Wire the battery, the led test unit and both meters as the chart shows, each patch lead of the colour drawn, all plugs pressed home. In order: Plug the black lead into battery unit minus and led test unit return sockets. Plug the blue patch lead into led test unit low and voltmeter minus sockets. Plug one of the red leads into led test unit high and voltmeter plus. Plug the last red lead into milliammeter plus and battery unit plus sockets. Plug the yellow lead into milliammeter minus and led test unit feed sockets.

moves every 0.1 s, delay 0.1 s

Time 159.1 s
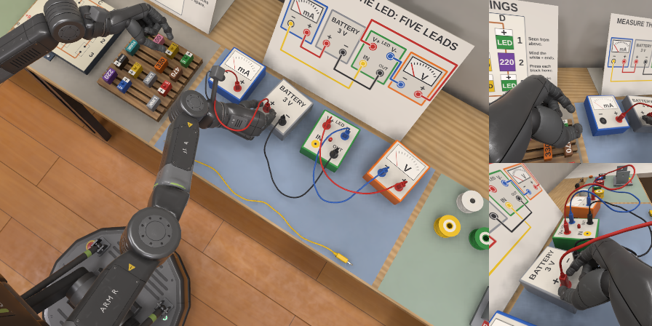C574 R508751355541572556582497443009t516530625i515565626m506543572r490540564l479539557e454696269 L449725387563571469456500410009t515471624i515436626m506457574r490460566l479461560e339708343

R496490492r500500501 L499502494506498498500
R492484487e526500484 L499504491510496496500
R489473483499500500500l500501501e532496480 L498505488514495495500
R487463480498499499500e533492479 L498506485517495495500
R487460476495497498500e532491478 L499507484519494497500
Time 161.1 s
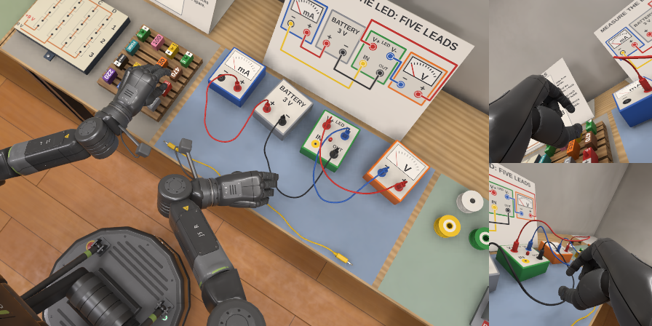C574 R511739306557578526581442498009t515530625i515565626m507543574r490540566l479539560e494687227 L448739367533571562460570441009t515471624i515436626m506457574r490460566l479461560e345737310

R519505477484492492500 L501506488506494518500e516494506
R519505477483492492500 L501507488505494519500e519496501
R518504477483492493500 L501508488503494520500e522498496
R518504477482492494500 L501507488502494519500e523497494
R518504477482493495500 L501506489500494518500
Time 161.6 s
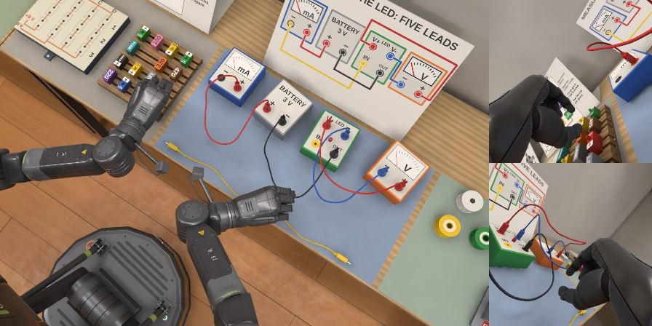C574 R521742294565575512571435526009t515530625i515565626m507543574r490540566l479539560e498681218 L448743362504571570446560442009t515471624i515436626m506457574r490460566l479461560e355735310

R519504478482493496500 L501505490499494517500
R518504478481493497500 L500505493498495514500
R518504478481493498500e505484482 L499503495498497509500
R517504479481493498500e504487483 L499501497499498505500
R516503480483494499500e502494481
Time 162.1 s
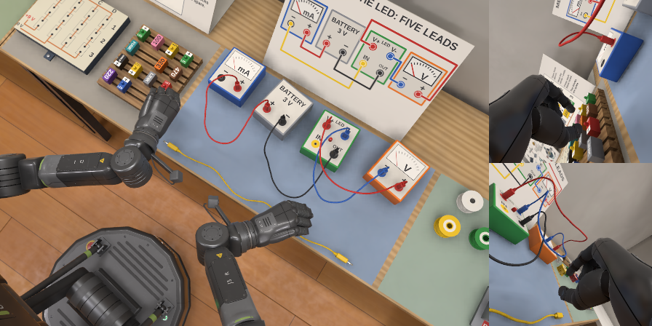C574 R531744283569573497562444554009t515530625i515565626m507543574r490540566l479539560e501675209 L447745358482571568438546436009t515471624i515436626m506457574r490460566l479461560e363734307

R513503483486495500500e501498481
R510501488490497500500e501497486
R505501493493498500500
hold
hold
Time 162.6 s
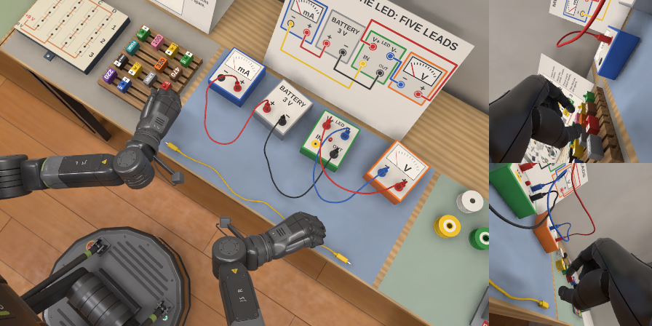C574 R537746276569571487558455568009t515530625i515565626m507543574r490540566l479539560e501674203 L448746357481571568438545436009t515471624i515436626m506457574r490460566l479461560e363734307

hold
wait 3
R498498502 L498499502
hold
R498498501
Li501500500
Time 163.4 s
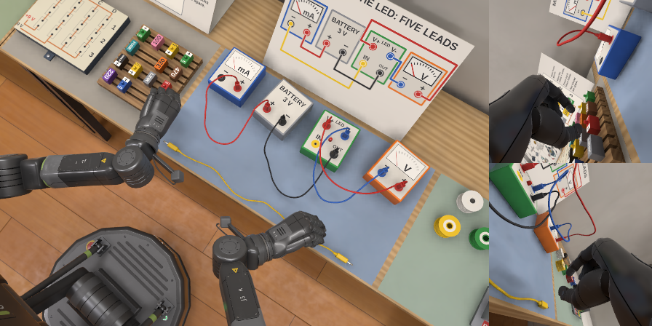C574 R537746277570571487558455568009t515530625i515565626m507543574r490540566l479539560e501674204 L447746358481571568438545436009t515471624i516436626m506457574r490460566l479461560e363734308

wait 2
Li499500500 B499497502
B496488507
L499499499 B492474514
B488462521
B485452527
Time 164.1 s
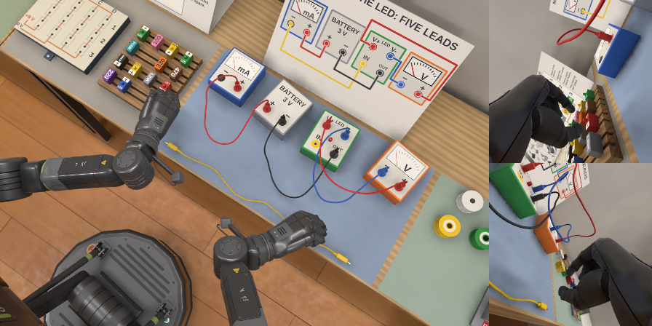C574 R538745276570570489556455570009t515530625i515565626m507543574r490540566l479539560e508674200 L447746355479571567440545434009t515471624i515436626m506457574r490460566l479461560e365734298

B484448529
B484447529
B485451527
B488460523
B491470517
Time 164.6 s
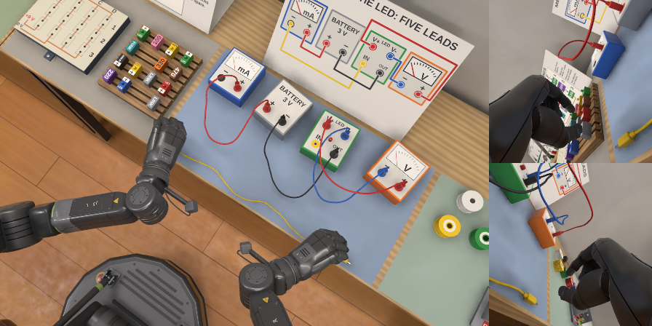C574 R550746268570571497549455575009t515530625i515565626m507543574r490540566l479539560e525674191 L451745336472570565447545428009t515471624i515436626m506457574r490460566l479461560e374734274

B495483510
hold
hold
hold
hold
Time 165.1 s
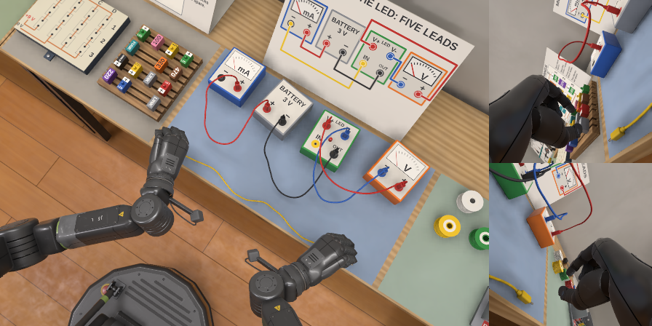C574 R552745268571571498547455576009t515530625i515565626m507543574r490540566l479539560e529674190 L451746334470571564449545427009t515471624i515436626m506457574r490460566l479461560e375734271

hold
hold
hold
hold
hold
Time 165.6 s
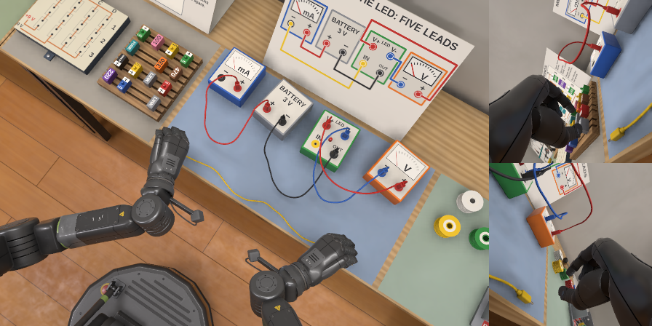C574 R553746267571571498547455576009t515530625i515565626m507543574r490540566l479539560e529674190 L452746333470571564449545427009t515471624i515436626m506457574r490460566l479461560e376734270

hold
hold
Re500504496
Re500512489
Re499521484
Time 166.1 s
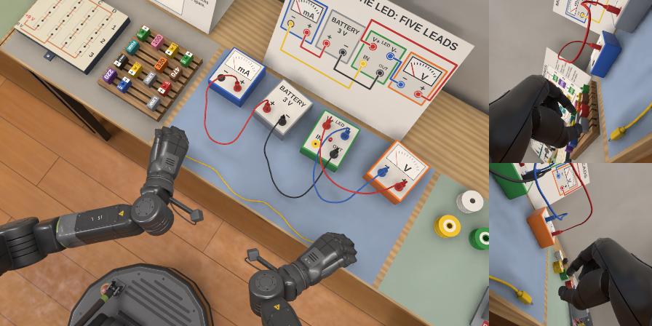C574 R552746267571571498547455576009t515530625i515565626m507543574r490540566l479539560e529676188 L451746333470571564449545427009t515471624i515436626m506457574r490460566l479461560e376734270

R498499500e497526483
Re496524483
Re495523484
Re495522485
Re493525486
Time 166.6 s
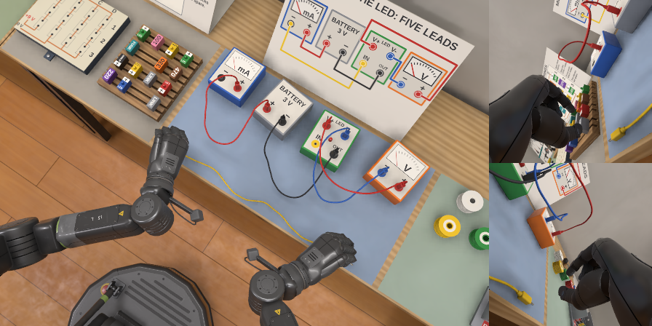C574 R552746267570571498547455576009t515530625i515565626m507543574r490540566l479539560e527688180 L451746333470571564449545427009t515471624i515436626m506457574r490460566l479461560e376734270

Re492524487
Re491524487
Re490523489
Re489524489
R499498500e488524490
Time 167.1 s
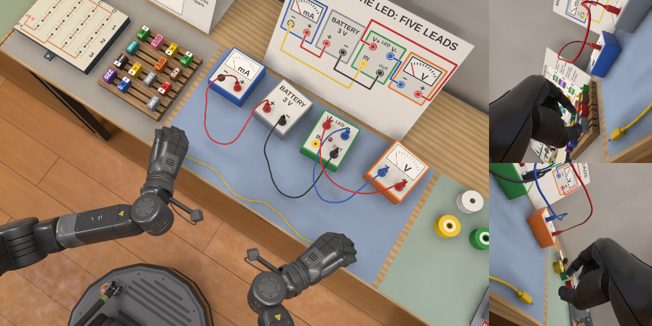C574 R552746267570571498547455576009t515530625i515565626m507543574r490540566l479539560e522699175 L451746333470571564449545427009t515471624i515436626m506457574r490460566l479461560e376734270

Re486525491
Re485526492
Re483527493
Re481527494
Re479527495
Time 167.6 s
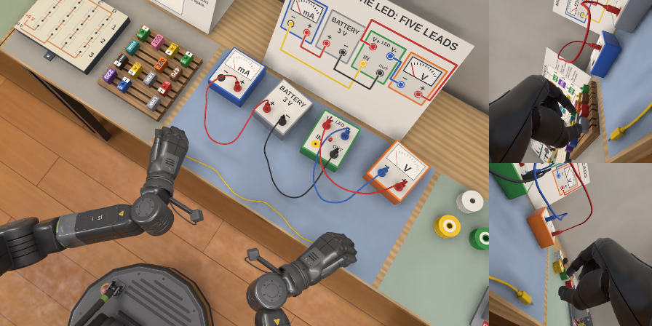C574 R552746267570571498547455576009t515530625i515565626m507543574r490540566l479539560e515712171 L451746333470571564449545427009t515471624i515436626m506457574r490460566l479461560e376734270

Re477527497
Re475528498
Re480521499
hold
hold
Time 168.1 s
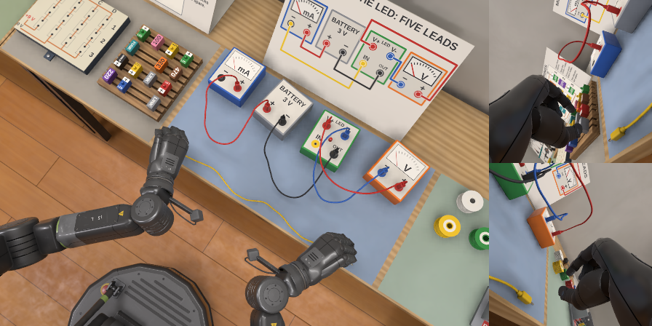C574 R552746267570571498547455576009t515530625i515565626m507543574r490540566l479539560e505723170 L451746333470571564449545427009t515471624i515436626m506457574r490460566l479461560e376734270

hold
hold
R499500500498500500500 L499501500499500502500
R499503501495501500500 L499503500498499504500
R499507501490502501500 L500508500495498508500
R499511502486502502500 L501511501493498512500
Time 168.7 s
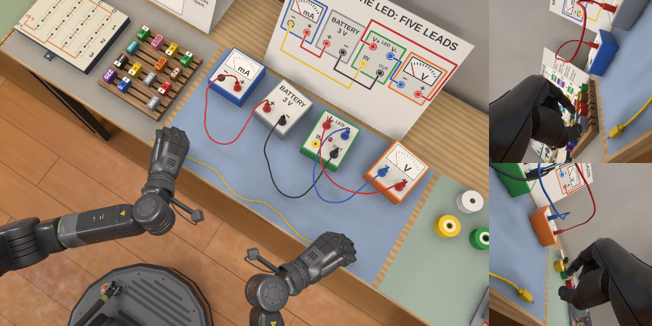C574 R552747267570571493548460578009t515530625i515565626m507543574r490540566l479539560e505723172 L451747333466571562447540425009t515471624i515436626m506457574r490460566l479461560e378733270

R500514502483503504500 L502514501490498515500
R500515502482503505500 L502516501488498515500e520487507
R500516502482503506500 L502517501487497514500e520484512
R500517502483503507500 L501517501487497513500e518482515
R499519502486502507500 L500519500488498510500e515485512
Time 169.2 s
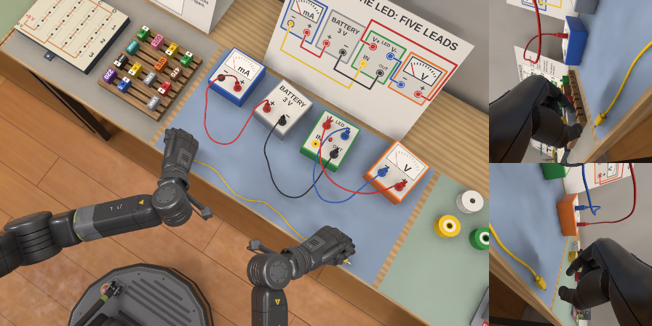C574 R553756267563571469554489584009t515530625i515565626m507543574r490540566l479539560e505722183 L452756333446571546444511418009t515471624i515436626m506457574r490460566l479461560e387727274

R499520501490502505500 L500521500491499507500e510487510
R499520500494501503500 L499521500495499503500e506491508
R499518500 L499518500498500501500e503494507
R499512500 L499512500499500500500e500496506
R499506499 L499507500e500496505
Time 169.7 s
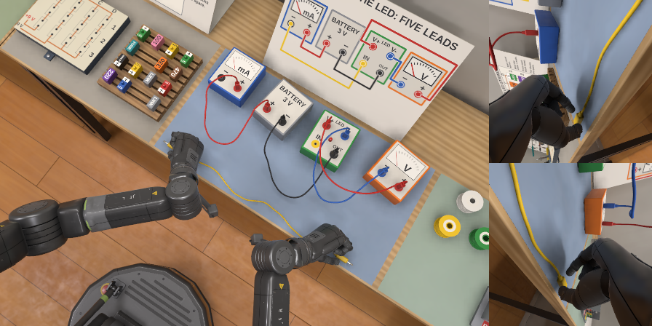C574 R553765267559570460556500583009t515530625i515565626m507543574r490540566l479539560e503723188 L452765333441570539445500417009t515471624i515436626m506457574r490460566l479461560e390723278

hold
R499500499t500499500
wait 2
R499498500t501506500i501494500 L499498500t500495500i500505500
R499497500 L498497500
Rt501506500i501493500 Lt501495500i501506500
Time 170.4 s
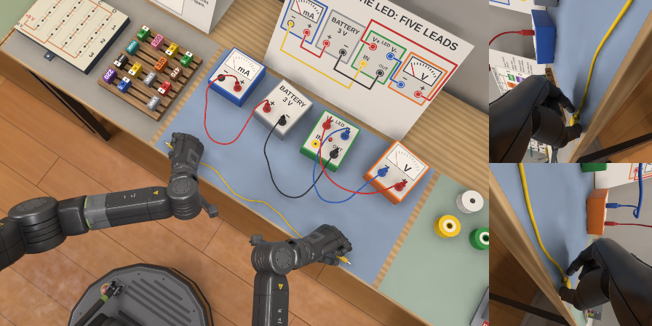C574 R553765267559571461556500583005t515532625i515562626m507543574r490540566l479539560e503723188 L452765333441571539445500417006t515468624i515438626m506457574r490460566l479461560e390722279

R499497499t500506500i501493500 Lt500495500i501506500
R498495499t500505498i501493498 L499495499t500497500
R498491500t502516494i503484493m500500498r500500498l500500498 L499492499t501488496i502512495m500500499r500500499l500500499
R496486500502500499500t503526488i505474487m500500497r500500497 L499486500502500499500t503476490i504524489m501500497r500500497l500500497
R492482500504500497500t504530486i506471485m500500497r500500497l501500497 L498482500503500498500t504467483i506531482l501500497
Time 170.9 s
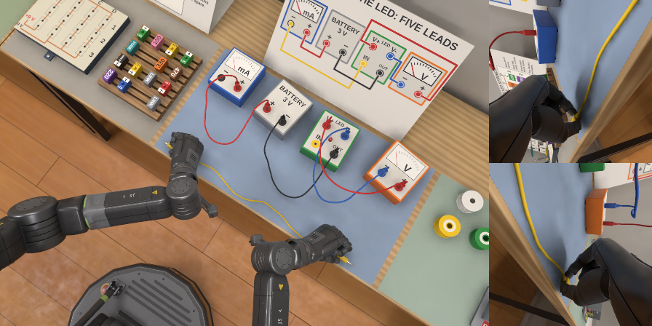C574 R552763267559571461555500583000t515536624i516557626m507543573r490540565l479539559e504723187 L452763333441571539445500417000t515465625i516443626m506457573r490460565l479461559e389722280

R485480500509499495500t504530486i506470485m500500497r500500497 L498479499506500495500t504468484m500500497r500500497
R478481500512499493500t504530485i506470484m500500497r500500497l501501498 L497480499508500493500t505468485i506532483m500500497r500500497l501499497
R473482500516499493500t504531485i506469484m500500497r500500497l500500498 L497482498510500491500i506532483m500500497
R470483500518499493500t505532485i507468483m500500497r500500497l500500498 L497483499510500491500m500500497r500500497l500500498
R470483501519499494500m500500497l500500498 L497483499510501490500m500500497r500500497l500500498
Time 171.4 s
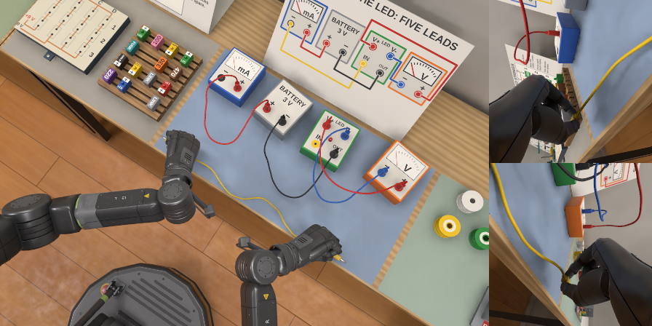C574 R544755268566571475553479582000t515537624i516557626m507543568r490540560l479540555e501726180 L452755333448571548446516418000t513463624i516443625m507456568r490460561l479460555e384724281

R470484501519499495500t505532484m500500497r500501497l500501498 L497483500510501489500
R470484501519499496500m500500497l500501498 L497483500509500488500t507468485m500500497r500499498l500499498
R470485501520498498500e490507486 L497484500508500488500
R471485503520498500500m500501498r499501499l500501498e490507488 L499484503508500487500
R472486505520498501500e489508492 L501485507508501485500t507468484m500499498r499499499l500499499e489500505
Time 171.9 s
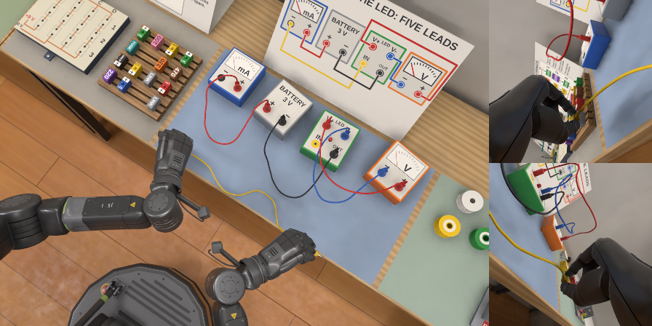C574 R530748269570571501550450571000t515537624i516557626m507544564r490541557l478541552e496730173 L451747334462571559450538422000t514464624i516443625m507456564r490459558l479460552e378726281

R473487510520499502500e486510498 L504486512508500482500e491499506
R474490514520499504500r500502499e485510502 L505487515507500481500
R476490517520499506500e484510506 L506488517506500480500r500499499
R476491518519499507500e484509507 L506488518505501480500
R477491518518499508500 L507488517503501479500
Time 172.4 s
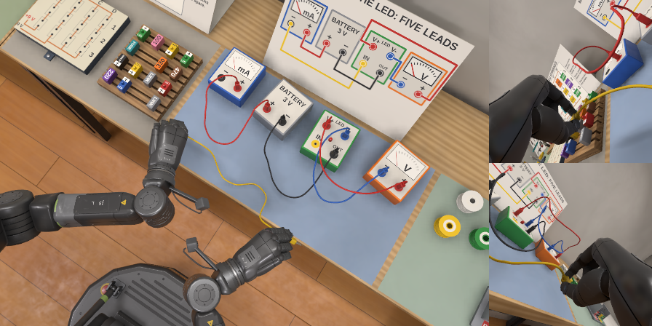C574 R517742276565571527553433552000t515537624i516557626m507545563r490543556l478542551e489735174 L455741340485572568465560428000t514463624i516443625m507455563r490458556l478459551e374726284

R477492518518498509500 L507488517502500479500
R477491518517498511500 L507488517500500479500
R477491518516498513500 L507488518499500479500
R477491518515499514500 L506488518497501479500
R477492518514499515500e485506514 L506488518495501479500
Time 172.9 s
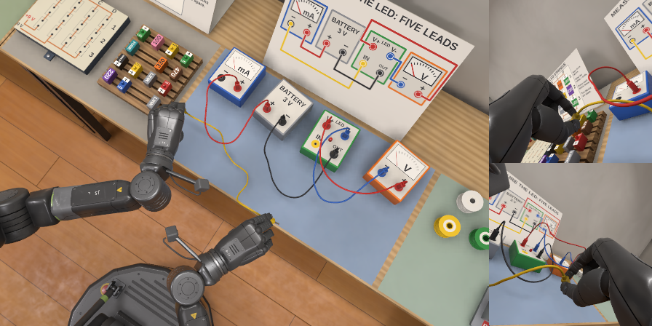C574 R506738286551571548564431533000t515537624i516557626m507545563r490543556l478542551e480739179 L460735349510572569488570429000t514463624i516443625m507455563r490458556l478459551e373725284

R477491518513499515500e486505515 L506487519494501480500
R477490518512498516500 L507487519493500481500
R477490519511498518500 L508487518491500481500
R478490519510498518500e491500519 L508488518489500482500
R479491519508499518500e501496521 L508489518488501483500
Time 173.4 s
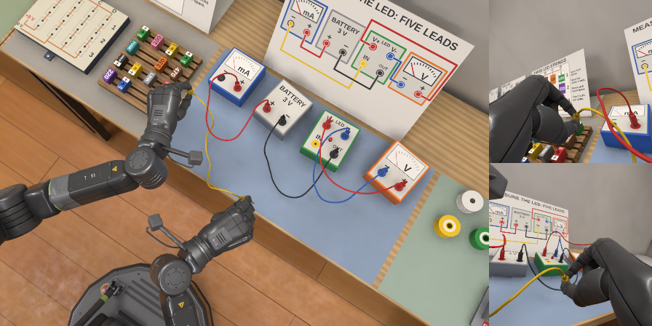C574 R494735296529571564581446522000t515537624i516557626m507545563r490543556l478542551e473741187 L464730358535572560510561421000t514463624i516443625m507455563r490458556l478459551e375723286

R481492519506498519500e507494522 L509490519487501484500
R487493519504498518500e510492522 L509493519486500485500
R493494519503498517500e514490521 L510494521485500486500t508468485r500499499
R500495519502499515500e518487520 L510495521484500487500
R505496518501499514500e520486519 L511496521483500488500
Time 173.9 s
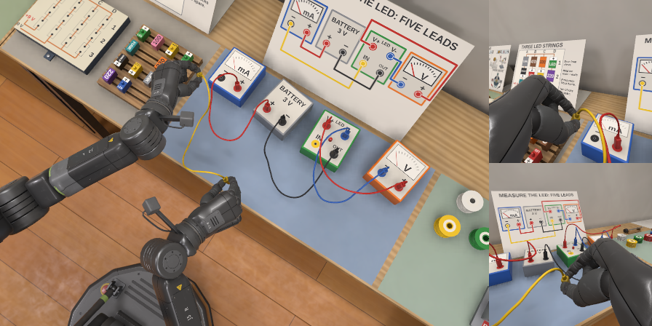C574 R486732306506571571593471521000t515537624i516557626m507545563r490543556l478542551e478737197 L470727368554572543523536410000t515463624i516443625m507455563r490457556l478459551e381717290

R508496519500499514500e520485518 L510497520482500490500
R509496519499499513500e513487518 L509500519483500492500
R508496518499499512500e508489517 L507506515486500494500
R506497516499499511500e509489515 L503515511489500496500
R504497512499499509500e511488512 L498526505493500498500t503468485
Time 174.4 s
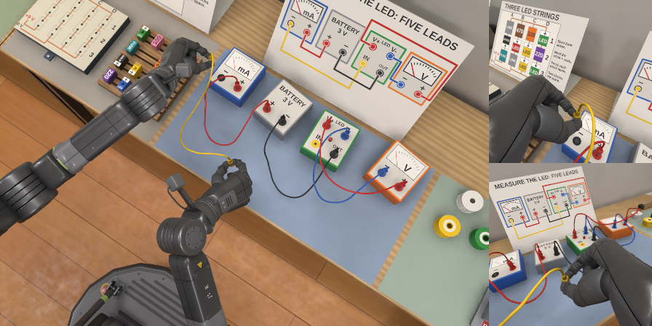C574 R489731315489571570597493522000t515537624i516557626m507545563r490543556l478542551e485730206 L475728377565572523526507404000t518463624i516443625m507455563r490457556l478459551e388708294

R504498507499500505500e511490508 L495532501
L493531498
R500499500500500501500 L492524497
L493513497
L494507498
